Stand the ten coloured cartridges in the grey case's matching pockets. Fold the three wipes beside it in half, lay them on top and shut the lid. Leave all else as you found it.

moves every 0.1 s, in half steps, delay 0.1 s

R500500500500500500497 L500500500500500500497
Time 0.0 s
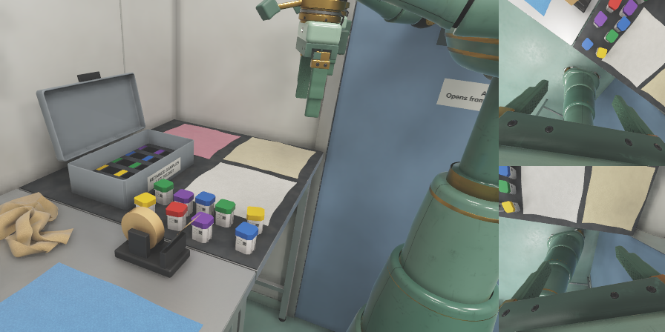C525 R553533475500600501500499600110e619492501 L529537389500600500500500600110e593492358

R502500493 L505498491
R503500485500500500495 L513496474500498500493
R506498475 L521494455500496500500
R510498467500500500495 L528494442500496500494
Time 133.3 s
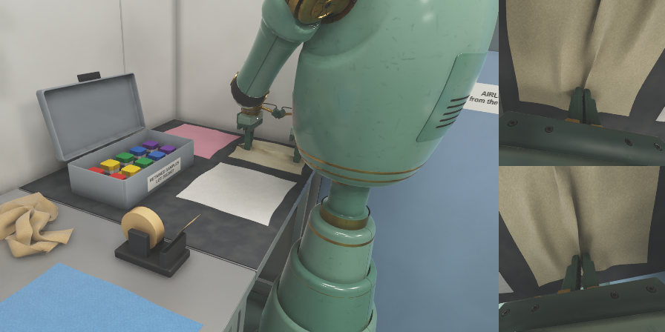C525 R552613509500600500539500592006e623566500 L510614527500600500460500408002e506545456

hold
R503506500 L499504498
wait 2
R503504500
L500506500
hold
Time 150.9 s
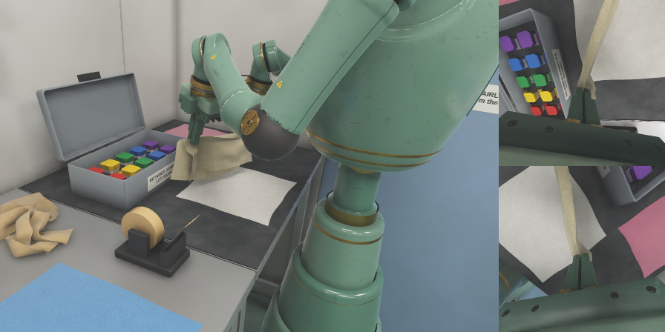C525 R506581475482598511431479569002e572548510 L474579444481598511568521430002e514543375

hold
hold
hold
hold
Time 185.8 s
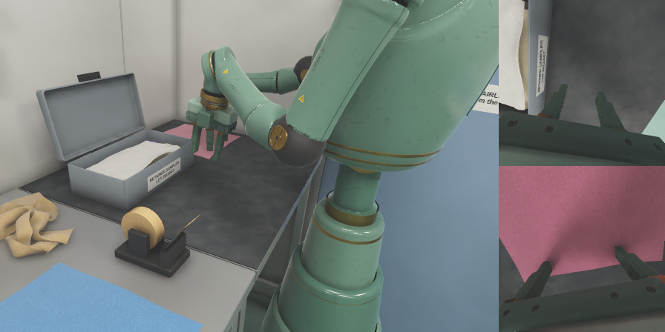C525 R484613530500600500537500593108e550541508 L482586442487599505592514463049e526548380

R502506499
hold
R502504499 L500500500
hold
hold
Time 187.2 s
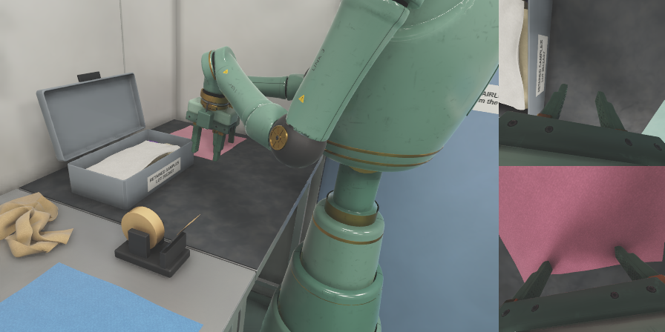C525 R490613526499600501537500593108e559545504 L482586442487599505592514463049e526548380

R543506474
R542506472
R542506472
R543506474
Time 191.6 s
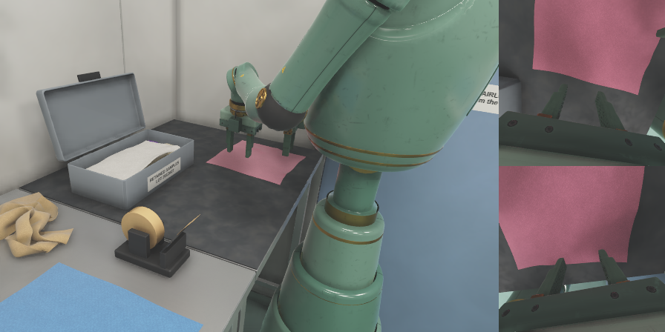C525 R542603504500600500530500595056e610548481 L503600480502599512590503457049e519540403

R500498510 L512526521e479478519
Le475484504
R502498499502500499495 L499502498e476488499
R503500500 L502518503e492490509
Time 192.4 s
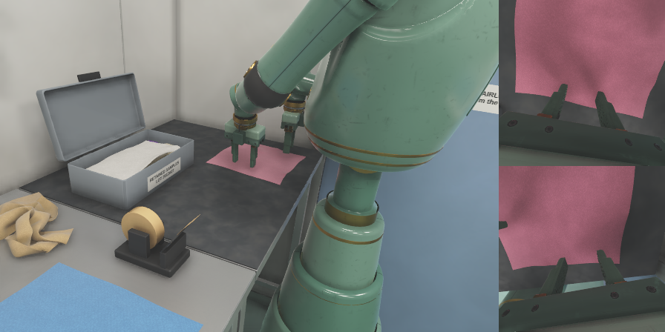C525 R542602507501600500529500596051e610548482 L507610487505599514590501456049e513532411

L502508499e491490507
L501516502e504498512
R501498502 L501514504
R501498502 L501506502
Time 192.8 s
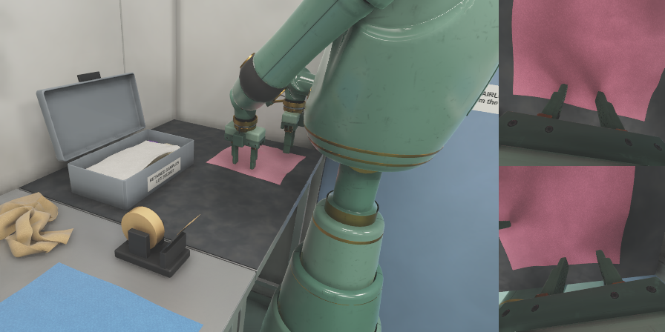C525 R542602507501600500529500596048e610548483 L507612487505599514590501456049e512530413

L500500500500502500500
hold
hold
hold
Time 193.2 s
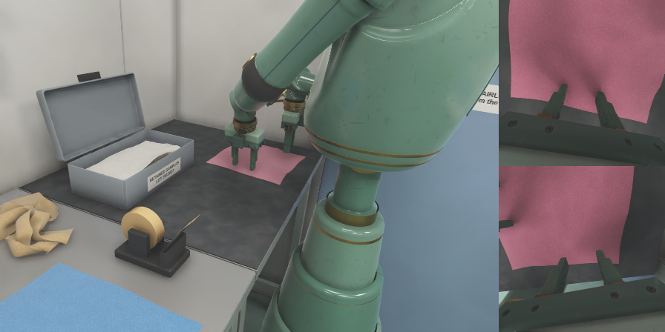C525 R543602507501600500529500596048e610548482 L507613487506599514590501456049e512530414

L502500499
L502502499
L500504500
L500504500
L500504500
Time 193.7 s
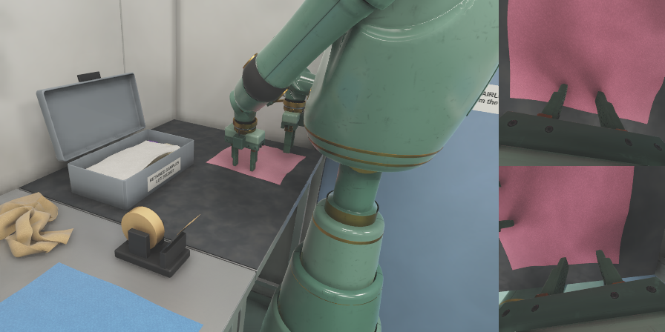C525 R543602507501600500529500596048e610548483 L507613487506599514590501455049e513530414

L500504500
L500506500
L500504500
L500504500500498500500
hold
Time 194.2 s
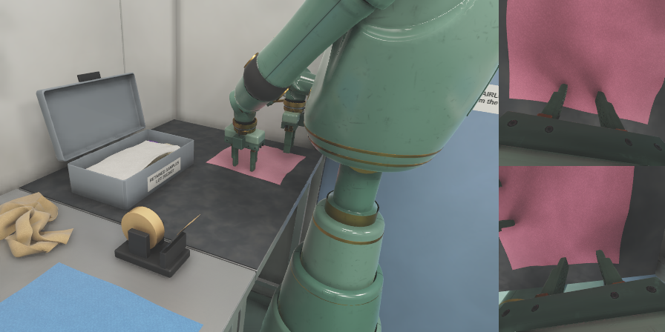C525 R543602507501600500529500596048e610548483 L507614487506599514590501455049e513530414

L500504500500500500497
L500504500501500502496
L500504500
L500504500500500500503
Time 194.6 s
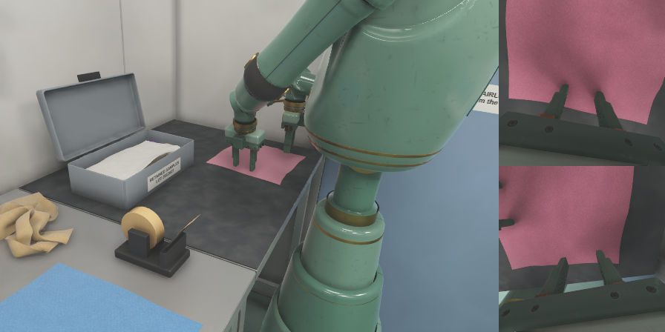C525 R543602507501600500529500596048e610548483 L507614487506599514590501456045e513530414

hold
hold
hold
L499504496501498502500
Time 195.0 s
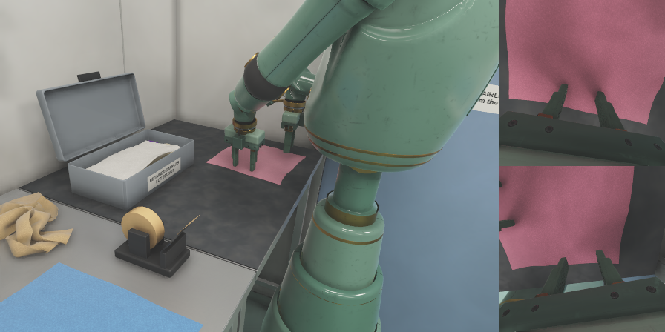C525 R543602507501600500529500596048e610548483 L507614487506599513590500455048e513530415

L496504488
L493506478497498502500
L487506467494496502500
L482508458492496503500
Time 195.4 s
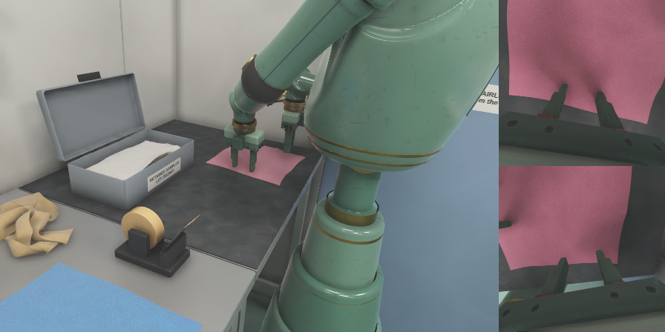C525 R543602507501600500529500596048e610548483 L506614485505599513590501457048e512531413

L480508452491496505500
L480510449491496505500
L480510449491496505500
L479510448491496505500
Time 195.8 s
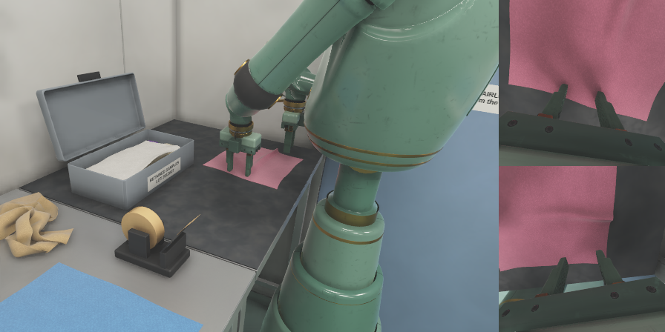C525 R543602507501600500529500596048e610548483 L503614478503600509592501460048e509532406

L478510446489496506500
L478508446489496506500
L478508446
L479508448494498502500
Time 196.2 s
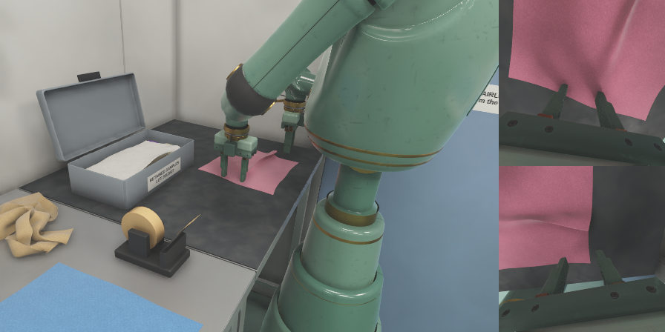C525 R543602507501600500529500596048e610548483 L499614467501600503593501463048e506534399

L480508449
L480506449
L480506449
L481508451
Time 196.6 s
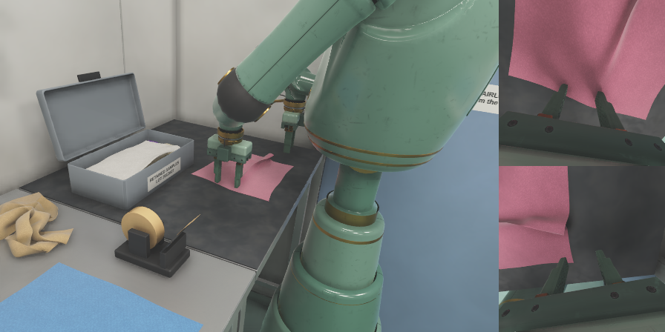C525 R543602507501600500529500596048e610548483 L495614458500600501593500464048e503534391

L481508451
L481506451
L484506454
L486506460
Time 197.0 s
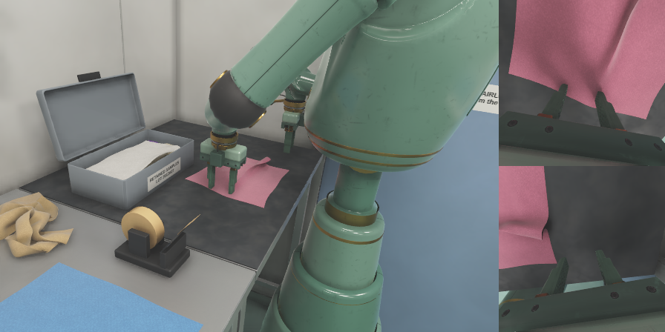C525 R543602507501600500529500596048e610548483 L492614449500600501593500464048e500534382

L488506469
L491506476
hold
hold
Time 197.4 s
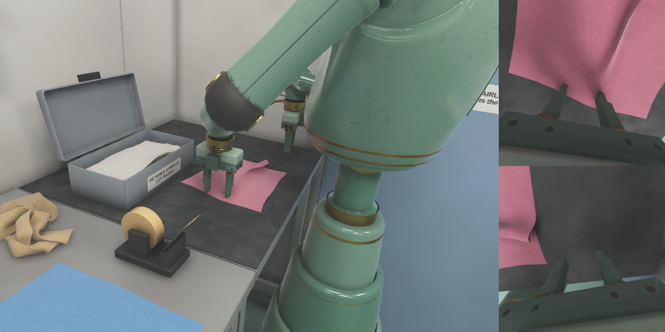C525 R543602507501600500529500596048e610548483 L490614444500600501593500464048e499534377

hold
R492500496500492500500
R482500494500484500496 L498504494
R474498493500476500500 L498502494
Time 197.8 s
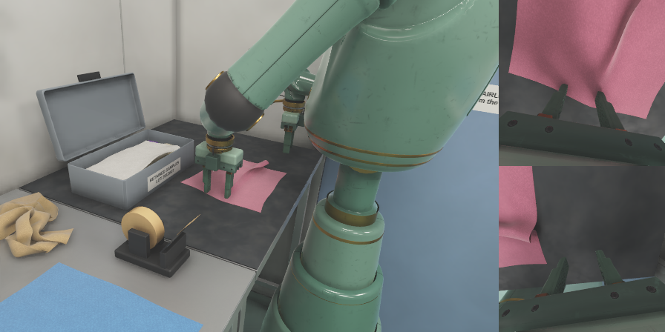C525 R542602506501600500525500597047e610548483 L490614444500600501593500464048e499534376

R468498492498472501500 L498500494
R465498492498468501500 L499498496
R461498490500466500495 L500496497
R461498490500464500500 L500494500
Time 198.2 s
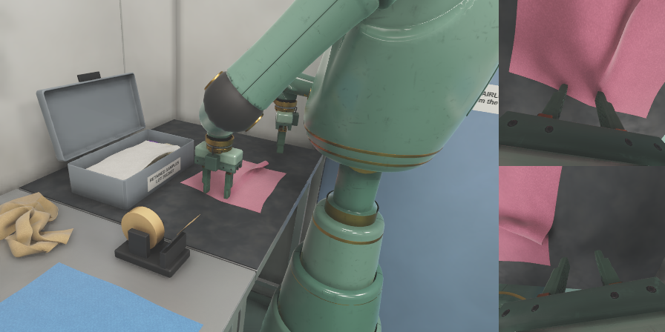C525 R535602505500600499507501600044e605550487 L490614443500600501593500464048e499534376

R461498490500464500500 L500494500
R461498490500464500500 L500494500
R461498490498466501495 L500494500
R461498490498466501500 L500494500
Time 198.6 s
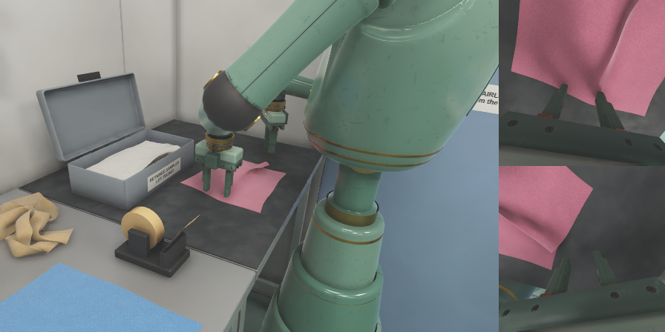C525 R526602502501600500476500597034e598551492 L490612443500600501593501464048e499533376

R463500489500466500500 L502494499
R463498491501464502500 L502494499
R463498491500464503495 L500494500
R461498490498466501500 L500494500
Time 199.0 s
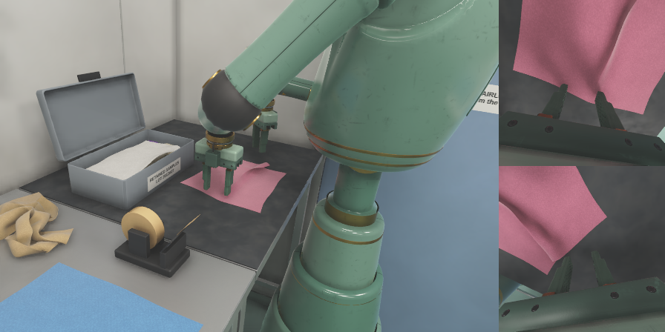C525 R517602500500600500451500587029e590552496 L490611443500600501593501464048e498533375

R461498490498466501500 L500494500
R463500491500466500500 L500494500
R464502490500464500495 L500494500
R467506490498466501500 L500494500
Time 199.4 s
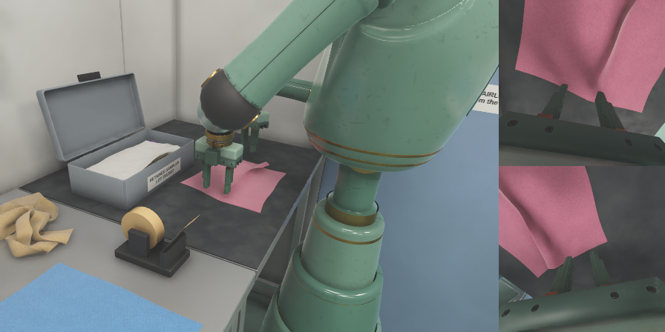C525 R509602498501600500430501571024e582551500 L490610443500600501593500464048e498533375

R469512494498470501500 L500494500
R472528494500480503500
R475540494
R482540496
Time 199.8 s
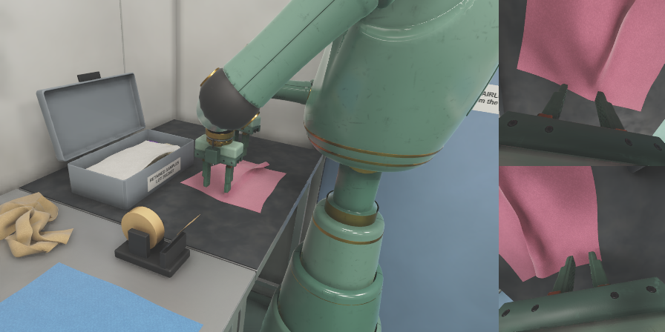C525 R502607497500600500418500557024e575550504 L490609443500600501593500464048e498532375

R489530499
R496516498
hold
hold
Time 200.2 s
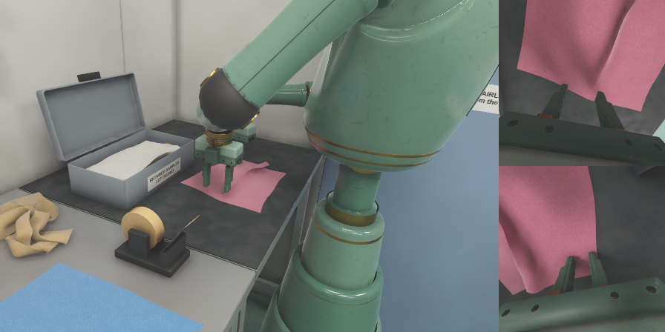C525 R500612496500600499418500557024e571549504 L490609443500600501593500464048e498532375

hold
R501500502
R501502502
R500504500
R500504500
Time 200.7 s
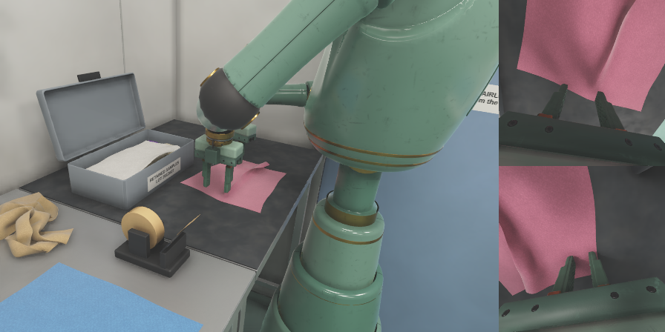C525 R500613496500600499418500557024e572549504 L490609443500600501593500464048e498532375

hold
R502504499
hold
hold
R500504500
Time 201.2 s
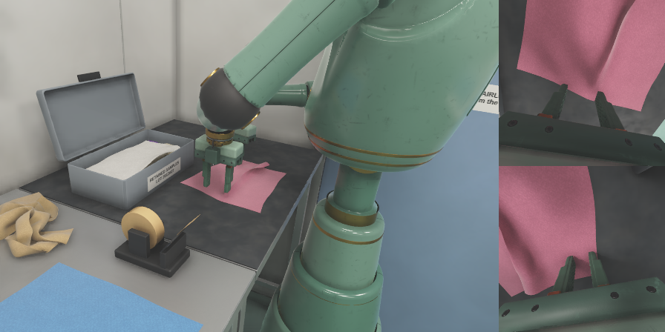C525 R500613496499600500418500557024e572549504 L490609443500600501593501464048e498532375

R497504500499498498500
R492504499499496498500
R486504498500494500500
R482504499500492500500 L500500500
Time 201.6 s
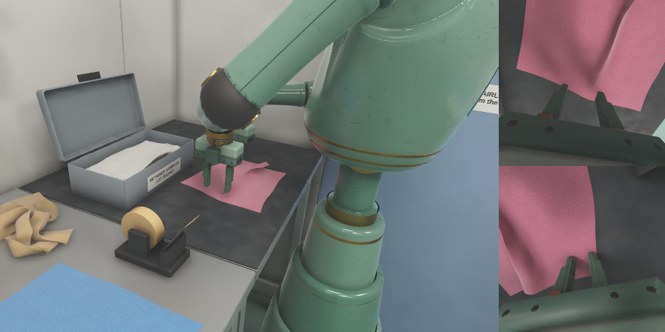C525 R499613496500600500417500555023e570549504 L490609443500600501593501464048e498532375

R480504498500490500500
R478502497500490500500
R478502497500490500500
R478502497498490501500
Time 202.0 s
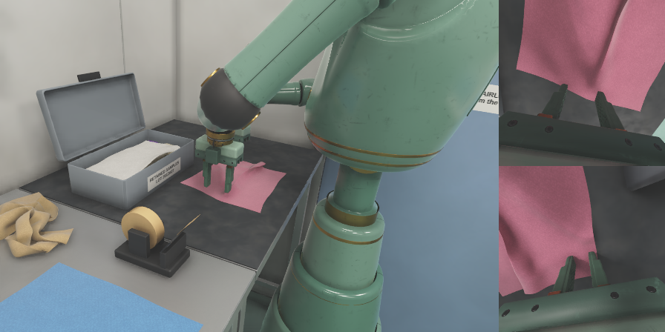C525 R495613496500600500413500550024e566548505 L490609443500600501593501464048e498532375

R479502499497490500500
R479504499500490500500
R479502499500490500500
R479502499500490500500
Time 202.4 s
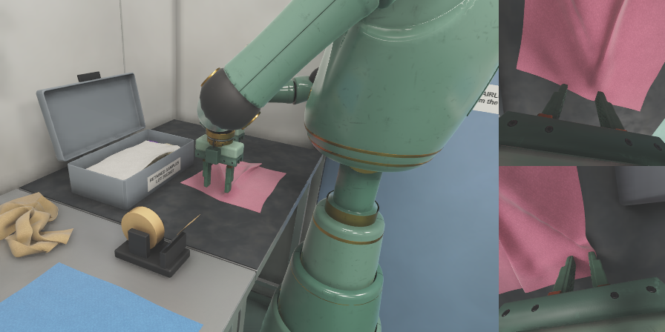C525 R491613496501600500410500543023e562546505 L490609443500600501593501464048e498532375

R479502499500490500500
R483504498498492501500
R489502499498494501500
R489502499500496500500
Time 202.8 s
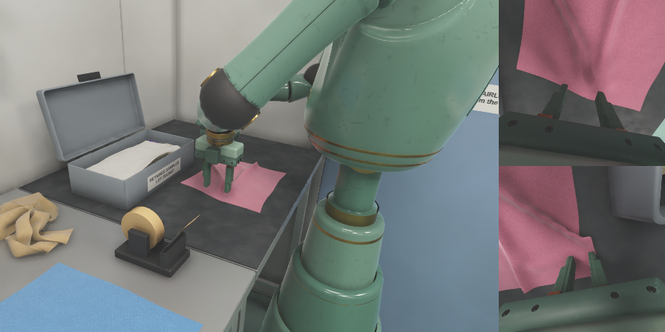C525 R487613496501600500407501538023e557545505 L490609443500600501593501464048e498532375

hold
hold
hold
hold
L493500508500504500496
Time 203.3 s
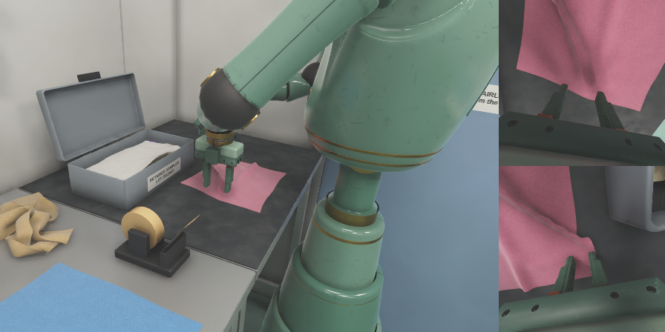C525 R486613496501600500407501536024e556544505 L490609443500600501593501464048e498532375

L487500513500508500491
L482498519500512500500
L476500521500514500493
L474500525500516500500
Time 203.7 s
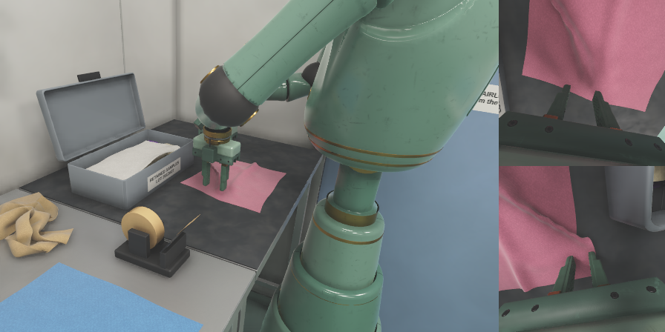C525 R486613496501600500407500536024e556544505 L487609446500600500591500459039e497532378

L471500528500518500493
L471500528500518500500
L473502527500516500500
L477510523501512502500
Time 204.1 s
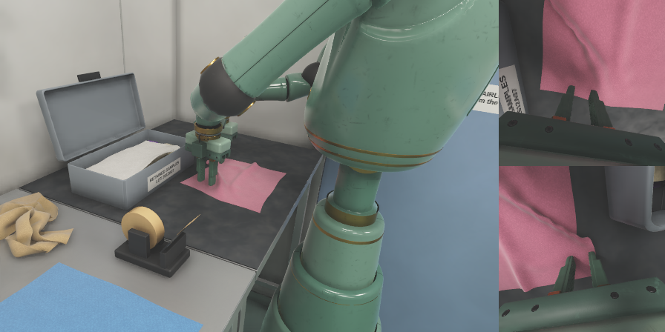C525 R486613496501600500407500536024e556544505 L481609451500600500585500447025e496530385

L482516516
L490516510500502500500
L493514508
hold
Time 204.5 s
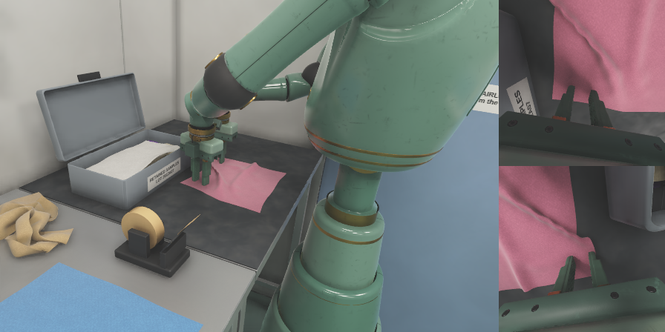C525 R486613496501600500407500536024e556544505 L478612455500600500582500442025e497529392

L500502500
hold
hold
hold
